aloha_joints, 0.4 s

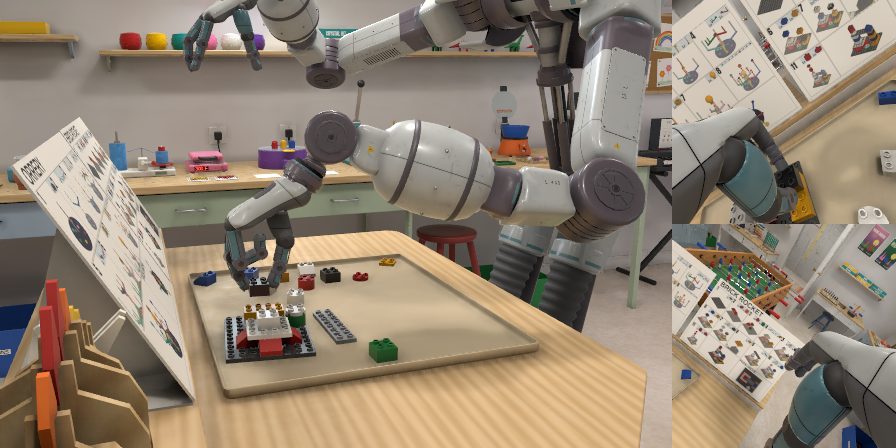R joints 66 57 -34 120 56 -94 43, 650 -300 427, 0 0 -100, 100 0 0, 119, tips 21 -14 152, 30 130 154, 6 130 155. L joints 38 25 -24 94 24 -72 14, 755 195 79, 0 0 -100, -98 18 0, 13, tips 21 -34 153, 23 -80 154, 9 -56 79. Torso joints 544. Camera 1064 1140 390, -42 -88 -22, -90 43 -1
[0.669, 0.430, -0.417, 1.647, 0.414, -1.257, 0.249, 0.11, 0.021, -0.034, 0.153, 0.023, -0.080, 0.154, 0.009, -0.056, 0.079, 1.152, 0.992, -0.597, 2.087, 0.969, -1.641, 0.748, 1.00, 0.021, -0.014, 0.152, 0.030, 0.130, 0.154, 0.006, 0.130, 0.155, 0.544]

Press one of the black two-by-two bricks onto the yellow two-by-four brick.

[0.657, 0.448, -0.415, 1.632, 0.463, -1.224, 0.196, 0.00, 0.024, -0.057, 0.146, 0.026, -0.058, 0.147, 0.009, -0.056, 0.079, 1.152, 0.992, -0.598, 2.087, 0.969, -1.641, 0.748, 1.00, 0.021, -0.014, 0.152, 0.030, 0.130, 0.154, 0.006, 0.130, 0.155, 0.544]
